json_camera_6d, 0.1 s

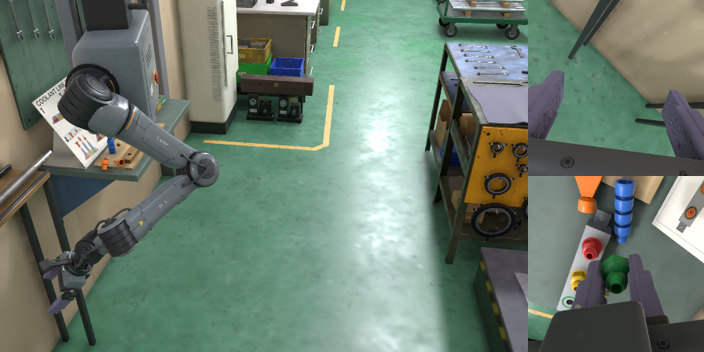R -550 -386 2187, 1 85 53, -91 23 -35, 25. L -565 310 1339, -66 63 40, -36 -73 58, 94. Base. Camera 1791, -1 -85 -53
{"right": {"position": [-0.550, -0.386, 2.187], "rotation": [0.422, 0.477, -0.771, -0.907, 0.231, -0.353], "gripper": 0.025}, "left": {"position": [-0.565, 0.310, 1.339], "rotation": [-0.660, -0.240, -0.712, -0.356, -0.735, 0.577], "gripper": 0.094}, "base": [0.000, 0.000, 0.000]}

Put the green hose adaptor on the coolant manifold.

{"right": {"position": [-0.541, -0.398, 2.212], "rotation": [0.760, 0.348, -0.549, -0.650, 0.411, -0.639], "gripper": 0.022}, "left": {"position": [-0.565, 0.310, 1.339], "rotation": [-0.660, -0.240, -0.712, -0.356, -0.735, 0.577], "gripper": 0.094}, "base": [0.000, 0.000, 0.000]}
